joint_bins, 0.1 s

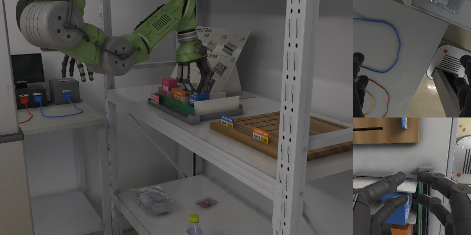R joints -22 -27 77 68 48 -144 -105, 459 -81 107, 17 -9 -98, -99 -2 -17, 14, tips 18 -15 146, 18 15 146, -18 14 146, -18 -15 146. L joints 64 -34 89 55 55 -142 99, 239 525 81, 0 0 -100, 32 -95 0, 126, tips 18 74 147, 18 -74 147, -18 -74 147, -18 74 147. Torso joints 827. Base. Camera -166 -1137 359, 45 85 -27, 89 -46 -1

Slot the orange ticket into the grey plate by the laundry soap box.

141 129 125 132 133 122 119 28 128 128 128 128 128 128 128 128 128 128 128 128 128 127 131 126 127 129 127 255 128 128 128 128 128 128 128 128 128 128 128 128 127 128 128 128
